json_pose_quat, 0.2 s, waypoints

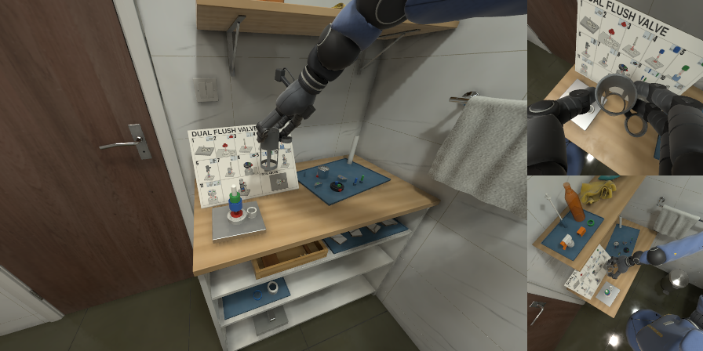R 647 142 296, 32 56 -77, 88 -48 2, 49, tips 0 -36 176, 15 35 178, -15 36 178. Base. Head 16 31. Camera 142 21 460, 83 24 -51, 27 -96 0
{"arm": {"position": [0.647, 0.142, 0.296], "rotation": [0.165, -0.805, -0.485, -0.300], "gripper": 0.049, "thumb": [0.000, -0.036, 0.176], "index": [0.015, 0.035, 0.178], "middle": [-0.015, 0.036, 0.178]}, "base": [0.000, 0.000, 0.000], "head": [0.275, 0.535]}

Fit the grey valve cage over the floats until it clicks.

{"arm": {"position": [0.608, 0.176, 0.292], "rotation": [0.190, -0.773, -0.533, -0.285], "gripper": 0.034, "thumb": [0.000, -0.005, 0.165], "index": [0.015, 0.011, 0.171], "middle": [-0.015, 0.011, 0.171]}}
